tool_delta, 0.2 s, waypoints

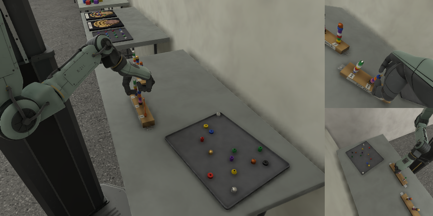R -108 504 759, 0 100 0, 94 0 35, 13, tips 22 33 129, 24 78 130, 8 52 86, -13 49 77. Base. Camera 594, -2 61 79, 100 3 0

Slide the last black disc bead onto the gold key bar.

R500500493500500500499t500500500i500500500m500500502r500500502 B500500500
